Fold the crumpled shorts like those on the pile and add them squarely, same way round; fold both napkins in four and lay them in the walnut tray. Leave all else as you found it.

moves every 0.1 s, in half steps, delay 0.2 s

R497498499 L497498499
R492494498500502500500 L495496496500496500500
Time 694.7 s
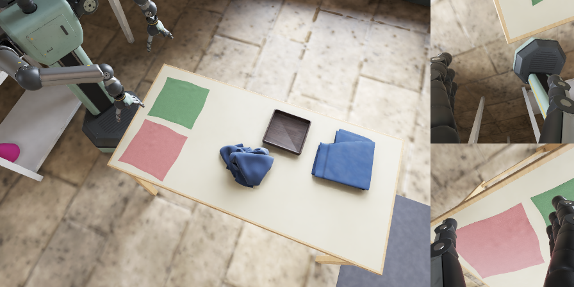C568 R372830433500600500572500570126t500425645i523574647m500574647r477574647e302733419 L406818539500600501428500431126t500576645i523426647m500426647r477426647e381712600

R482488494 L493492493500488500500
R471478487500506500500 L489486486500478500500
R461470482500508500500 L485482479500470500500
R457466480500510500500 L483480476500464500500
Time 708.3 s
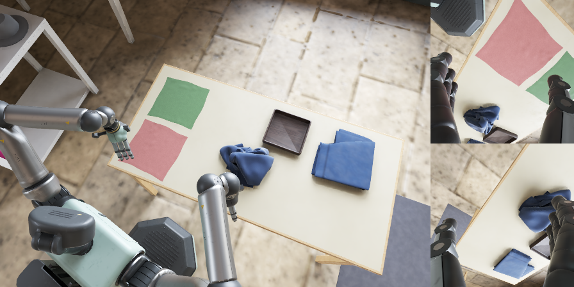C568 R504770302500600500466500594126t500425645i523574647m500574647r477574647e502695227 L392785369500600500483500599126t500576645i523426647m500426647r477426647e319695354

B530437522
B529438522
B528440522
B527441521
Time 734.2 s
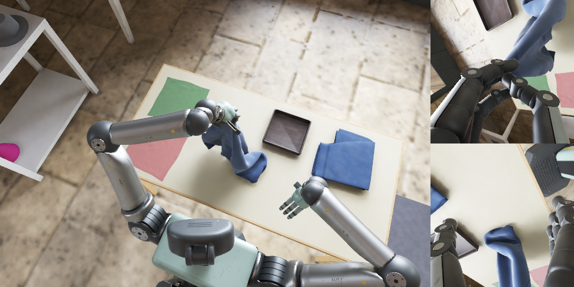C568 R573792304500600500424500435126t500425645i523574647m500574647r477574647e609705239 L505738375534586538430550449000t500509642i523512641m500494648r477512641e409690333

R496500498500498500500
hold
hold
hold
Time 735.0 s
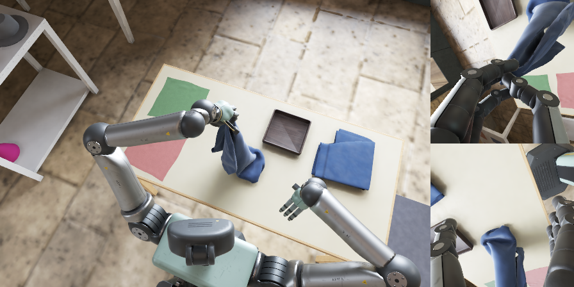C568 R573792303500600500427500431126t500425645i523574647m500574647r477574647e610706239 L504735374535585539432552449000t500509642i523512641m500494648r477512641e407689331

hold
hold
R498494497 L496492498
R498484497e499486503 L496482498e504488502
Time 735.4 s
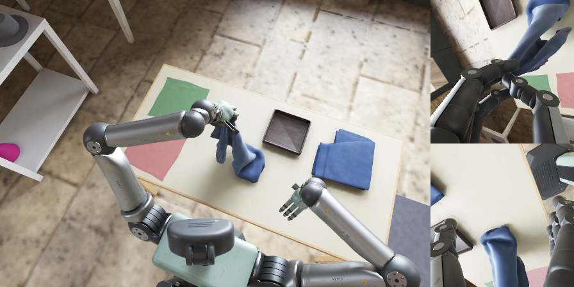C568 R573792304500600500427500431126t500425645i523574647m500574647r477574647e610706239 L504735374535585539432552449000t500509642i523512641m500494648r477512641e407689331

R497472499e499472506 L498472497e502474503
R497462499e499462506 L498462497e502464503
R498456497e499460503 L496454498e503460501
R498448497e498456501 L498446497e505456497
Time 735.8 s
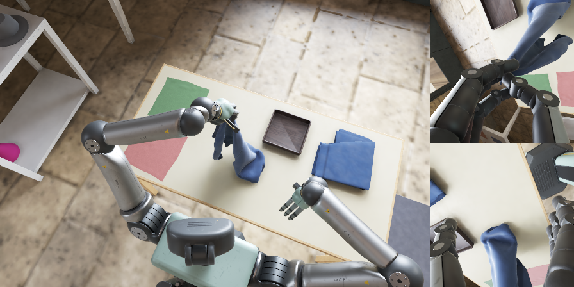C568 R573788304500600500427500431126t500425645i523574647m500574647r477574647e610703239 L504731374535585539432552449000t500509642i523512641m500494648r477512641e407686331

R499452498e498458504 L498450497e504458500
R499456498e498458504 L498454497e503460501
R499460498e500458504 L497458499e503460501
R497460499e500460504 L497460499e501460502
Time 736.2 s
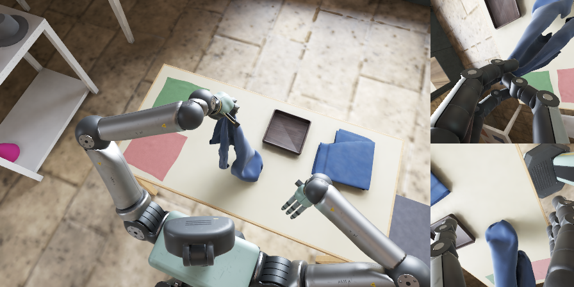C568 R573778303500600500427500431126t500425645i523574647m500574647r477574647e610694239 L504720374535585539432552449000t500509642i523512641m500494648r477512641e407677330

R497458499e500458504 L496458498e503460501
R498456497e499458503 L498454497e503460501
R498458497e499460503 L498458497e504460502
R498458497e500460504 L498458497e504460502
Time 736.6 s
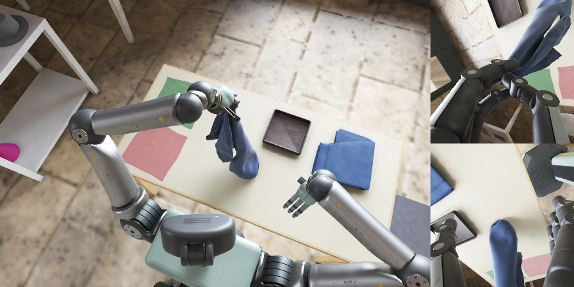C568 R573769304500600500427500431126t500425645i523574647m500574647r477574647e610685239 L504711374535585539432552449000t500509642i523512641m500494648r477512641e407668330

R499458498e499458506 L496456498e503458501
R499458498e499458506 L496456498e503460501
R497458499e500458504 L498458497e502460503
R496458498e500458504 L498458497e504460502
